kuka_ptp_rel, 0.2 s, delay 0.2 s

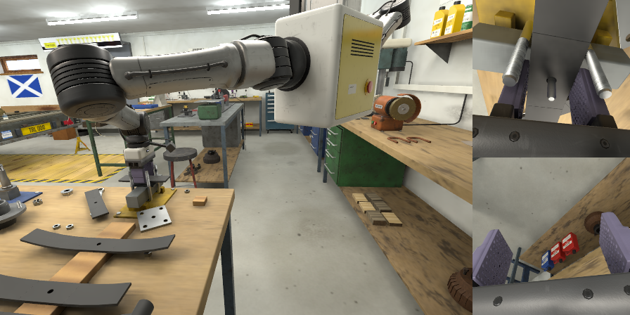R joints 20 125 -22 139 114 -68 31, 275 -416 336, 0 0 -100, 0 -100 0, 94. L joints 75 79 -99 115 77 -70 -103, 396 433 99, 1 0 -100, -63 78 -1, 45. Torso joints 441. Base. Camera -347 710 383, 70 -65 -30, -69 -72 -4

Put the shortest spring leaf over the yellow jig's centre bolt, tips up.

L: PTP_REL {A1 -0.07, A2 -0.05, A3 -0.03, A4 -0.12, A5 -0.02, A6 0.10, A7 -0.05}
L: GRIP(55.8)
